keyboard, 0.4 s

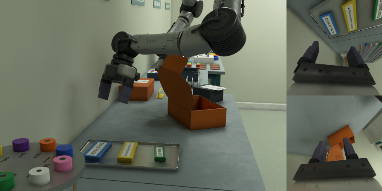R 138 301 1643, 23 81 -54, 97 -25 2, 50. L -95 253 1049, -23 92 -31, 75 -3 -66, 82. Base. Camera 432, 0 23 97, 100 0 0

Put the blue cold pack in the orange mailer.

L> a20 f17 s3 i9 q13 l4
